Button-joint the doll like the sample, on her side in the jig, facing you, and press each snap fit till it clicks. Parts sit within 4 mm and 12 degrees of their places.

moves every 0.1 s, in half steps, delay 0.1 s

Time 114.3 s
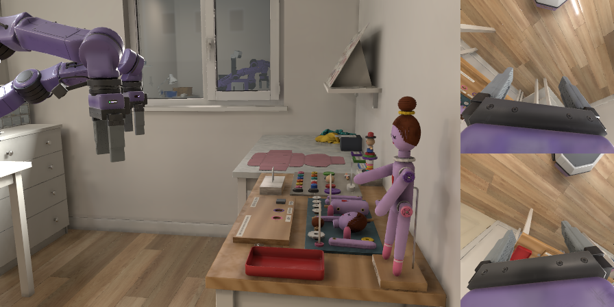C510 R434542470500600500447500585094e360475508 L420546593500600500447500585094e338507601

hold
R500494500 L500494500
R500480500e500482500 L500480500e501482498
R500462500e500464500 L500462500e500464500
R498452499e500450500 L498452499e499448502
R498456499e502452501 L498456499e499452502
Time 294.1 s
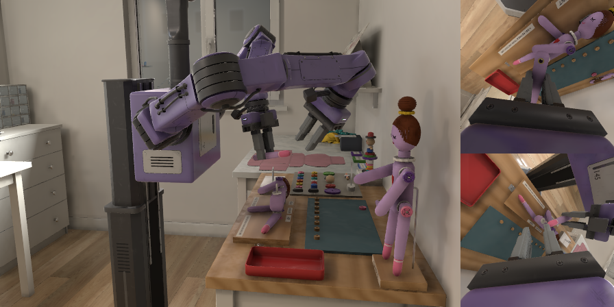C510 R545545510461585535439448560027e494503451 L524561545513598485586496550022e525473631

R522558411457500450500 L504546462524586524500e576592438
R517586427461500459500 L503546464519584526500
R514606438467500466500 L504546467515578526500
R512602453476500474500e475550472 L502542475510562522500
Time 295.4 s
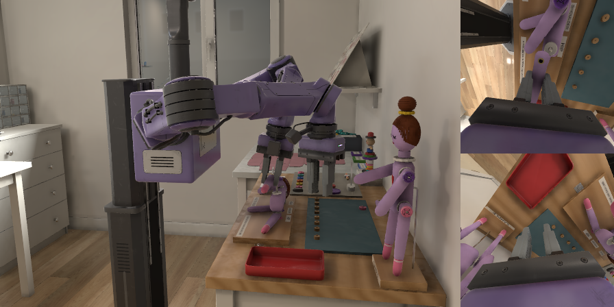C510 R550570488500600500428500569027e481513441 L525575535484599505595517475022e544499613

L518508513501500503500
L518510513501500503500
L514510508
L507510503e507514503
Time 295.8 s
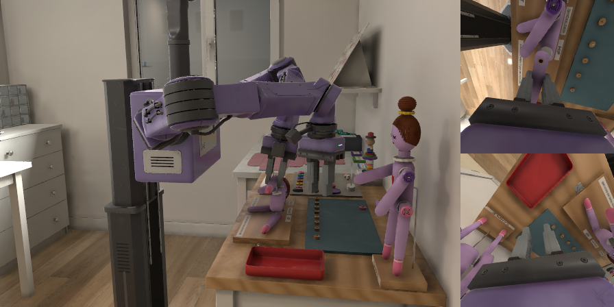C510 R550570489500600500428500569027e481513441 L528577537482598505595519475022e545501615

L502512501
L500518500
L501526503
L501530503
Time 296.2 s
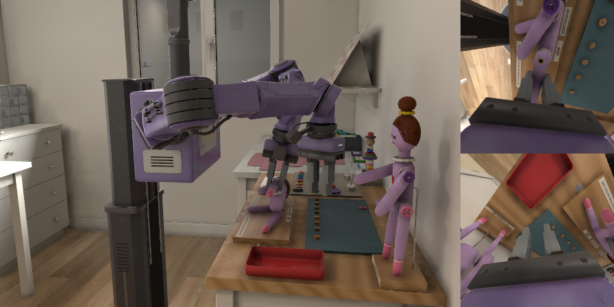C510 R550570489500600500428500569027e481512441 L528579537482598506595519475022e546503615

L499528502
L500520500
L500512500
L500504500
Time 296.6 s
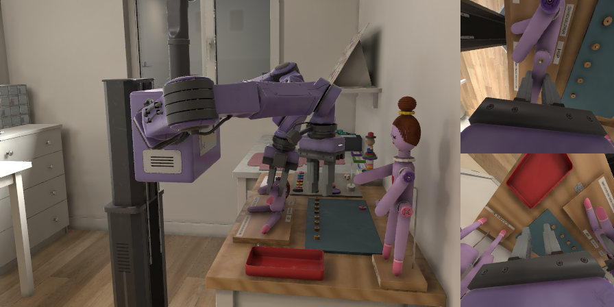C510 R550570489500600500428500569027e481512441 L528584537482598506595519475022e547505614

hold
hold
hold
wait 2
L500500500500500500510
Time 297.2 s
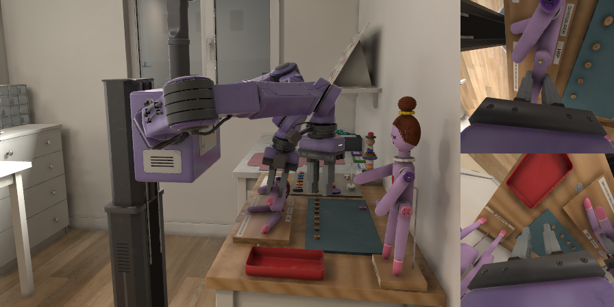C510 R550570489500600500428500569027e481512441 L528584537482598506595519475022e547505614

hold
hold
hold
L499494502
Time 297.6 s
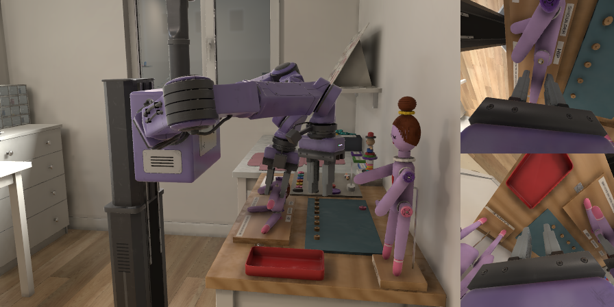C510 R550570489500600500428500569027e481512441 L528584537482598506595519475032e547505614

L499486502
L505468502500498500500
L515448507501496498500e493478516
L538442517502490496500
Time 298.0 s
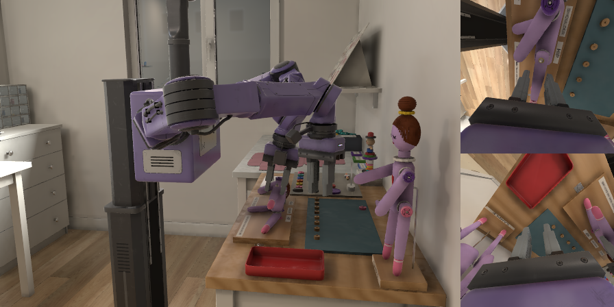C510 R550570489500600500428500569027e481512441 L529581538482598505595519476032e546504615

L569452531501484494500
L601472543501478492500
L622488555502472490500e504500554
L631498559502470490500
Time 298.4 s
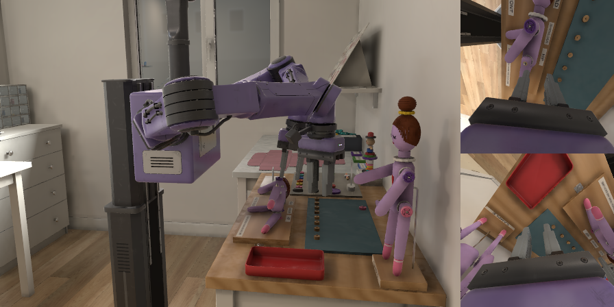C510 R550570489500600500428500569027e481513441 L542573543485599504598515486032e545500621

L635500560500468489500
L636502559500470489500e504510541
L636500559501468487500e505514533
L632510557500470489500
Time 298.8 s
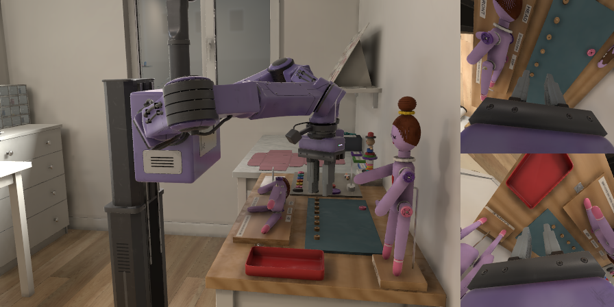C510 R550570489500600500428500569027e481513441 L566573554491600502599509505032e546501630

L624526555500472489500
L610552549498476490500
L593580542500478491500e516552503
L578600532499482493500
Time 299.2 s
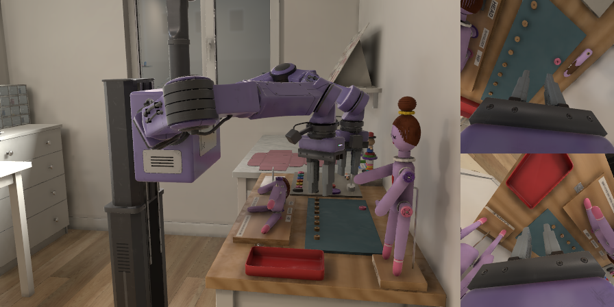C510 R550570489500600500428500569027e481512441 L588578563496600501597504523032e548505634

R500500500 L565608527499484493500
L548592519498488495500
L528566510
L514538504499498497500
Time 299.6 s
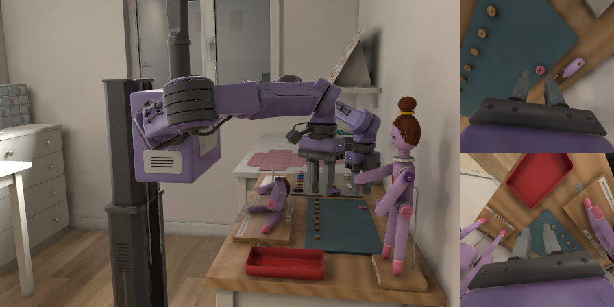C510 R550570489500600500428500569027e481513441 L599596568499600500595501532032e551516632

hold
hold
hold
L498508499
L498516499
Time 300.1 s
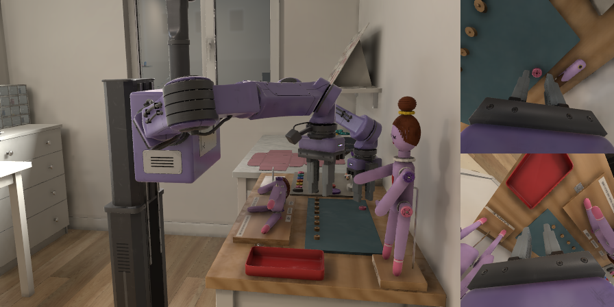C510 R550570489500600500428500569027e481513441 L600599569500600500595500532032e551518632

L498528499e503518497
L501534498e504526495
L501532498
L500522500
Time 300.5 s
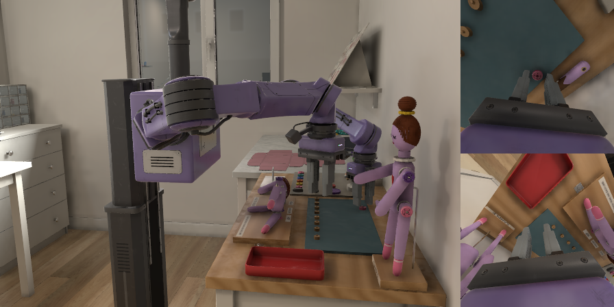C510 R550570489500600500428500569027e481513441 L600603568500600500595500532032e552521631

hold
hold
L500500500
hold
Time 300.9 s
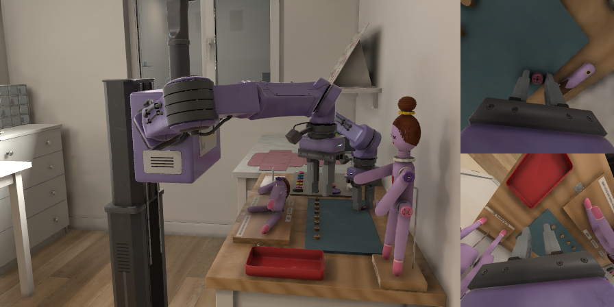C510 R550570489500600500428500569027e481513441 L600606568500600500595500532032e552522631

hold
L500500500500500500468
hold
hold
hold
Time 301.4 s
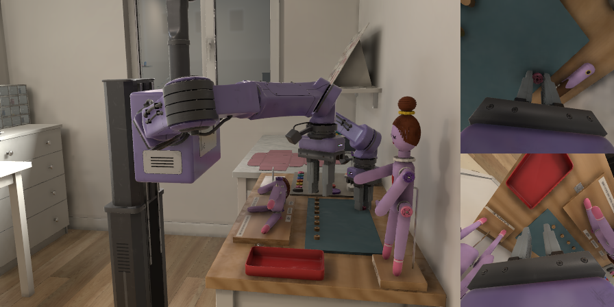C510 R550570489500600500428500569027e481513441 L600606568500600500595500532021e552522631

L498494499
L498486499
L486474496
L467460490500502500500
L439452479500506500500
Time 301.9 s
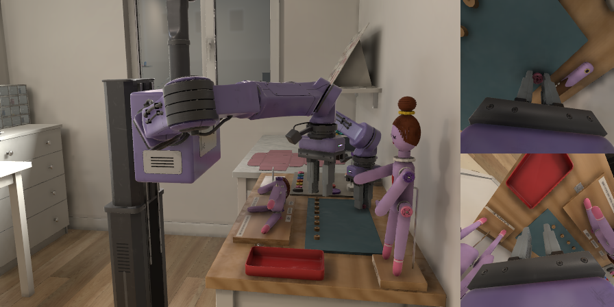C510 R550570489500600500428500569027e481513441 L600604568500600500595500532021e552521631

L413448470500510500500
L394450463502512501500e488452512
L385452459502512501500e488454508
L383452459501514503500e487456501
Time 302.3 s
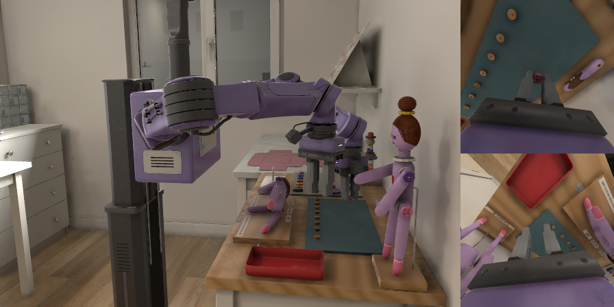C510 R550570489500600500428500569027e481513441 L586595563501600500596499527021e550512634

L383452459499514502500e485454493
L380452460499514502500e484454486
L380452460500514500500e485454480
L381452458501512503500e484456473
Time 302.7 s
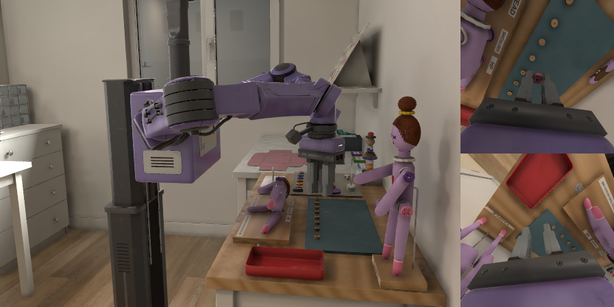C510 R550570489500600500428500569027e481513441 L565587556501600500598499519021e547504634

L381452458501512503500e482456466
L386456460501512503500e481460463
L395464464500512500500e481464463
L416476471500510500500e485476469
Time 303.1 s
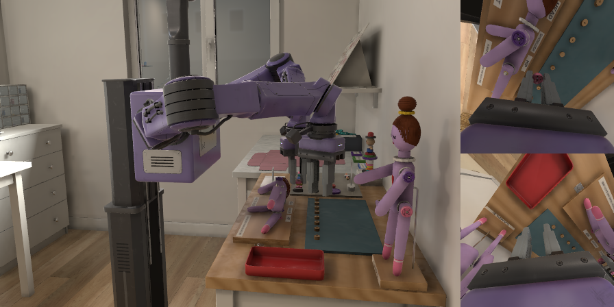C510 R550570489500600500428500569027e481512441 L544578549500600500599500512021e544496628

L445490480e491486476
L472498490499504502500
hold
hold
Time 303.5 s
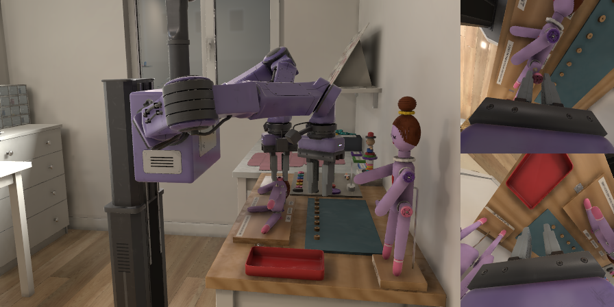C510 R550570488500600500428500569027e481513441 L532575545501600500600499507021e542492623

hold
L498504505
L496506509
L494510513
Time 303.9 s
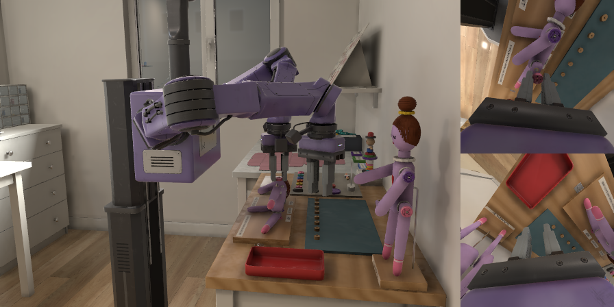C510 R550570489500600500428500569027e481513441 L532576545500600500600500507021e542493623

L495510511
L497512507
L498512504
L500510500
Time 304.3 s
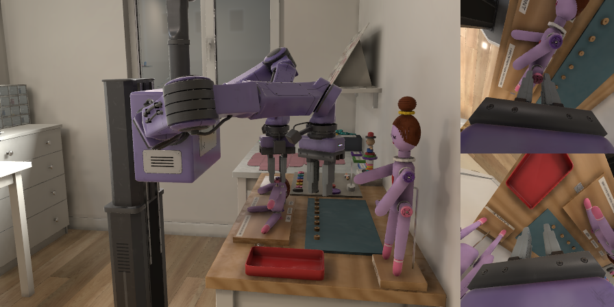C510 R550570489500600500428500569027e481513441 L531577547500600500600500507021e542493624

L500508500
L500504500498500499500
hold
hold
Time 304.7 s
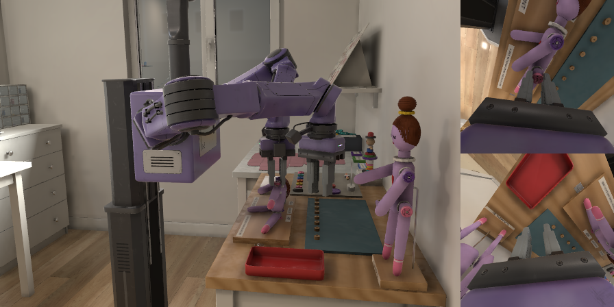C510 R550570488500600500428500569027e481513441 L531579547500600500600500507021e542493624

hold
hold
L500502500
L500508500
L499512502
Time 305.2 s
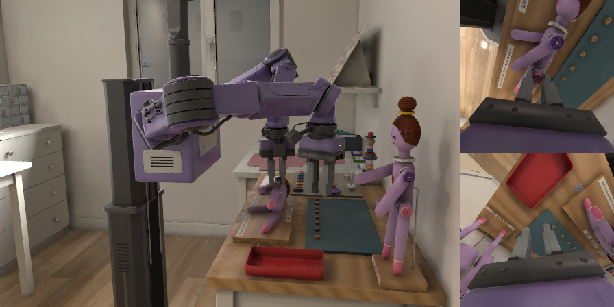C510 R550570488500600500428500569027e481513441 L531579547500600499600500507021e542493625

L499514502
L499516502
L499520502
L499520502
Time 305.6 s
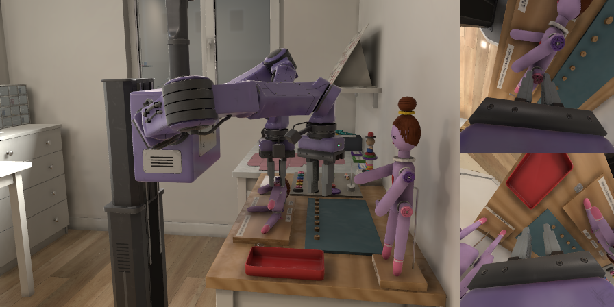C510 R550569489500600500428500569027e481512441 L531580547501600499600499507021e543494624

L501520503
L501516503
L501512503
L501508503
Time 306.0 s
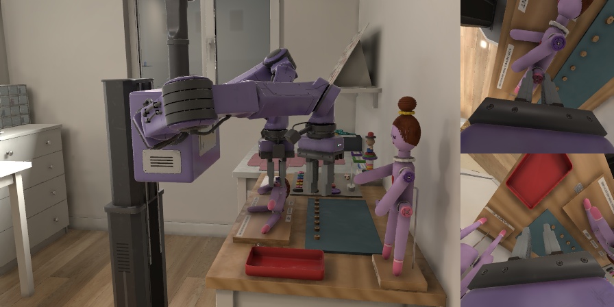C510 R550570489500600500428500569027e481513441 L531580547501600499600499507021e543494624

L501504503
L501502503
hold
hold
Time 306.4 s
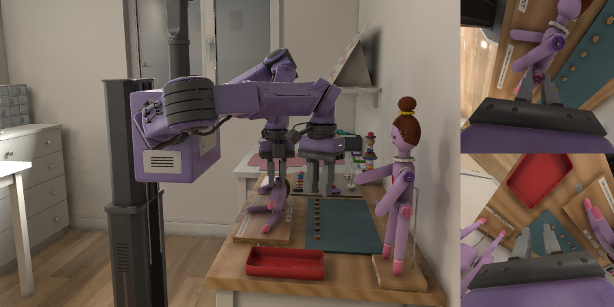C510 R550570488500600500428500569027e481513441 L531580547500600499600500506021e542493624

hold
L499500502
hold
hold
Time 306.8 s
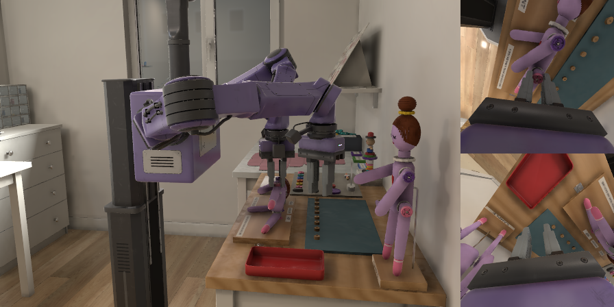C510 R550570488500600500428500569027e481513441 L531580547500600499600500507021e542493624

hold
hold
hold
hold
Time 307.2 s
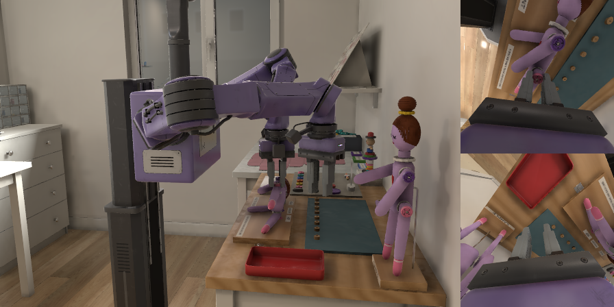C510 R550570488500600500428500569027e481513441 L531580547501600499600500507021e542493624

L499498502
hold
hold
hold
